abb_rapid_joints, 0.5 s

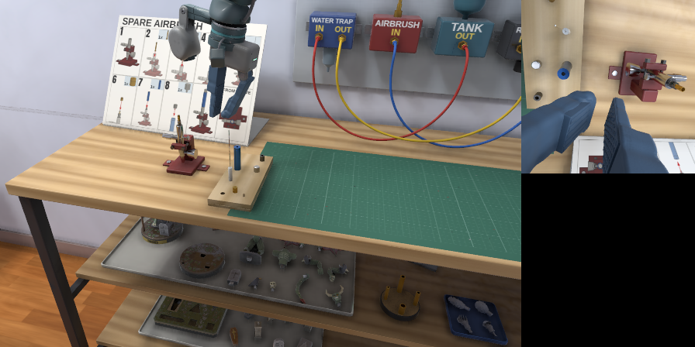R joints 6 64 75 15 43 -23, 682 -25 136, -2 18 -98, -9 98 18, 14. Torso joints 336. Camera 71 -469 417, 76 42 -50, 49 -87 1
MoveAbsJ [6.1,64.3,75.2,15.2,43.4,-22.7], vmax, fine, tool0;
g_MoveTo 13.9;
Set_torso [336.1];

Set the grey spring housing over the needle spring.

MoveAbsJ [14.7,83.3,42.9,20.9,62.7,-32.5], vmax, fine, tool0;
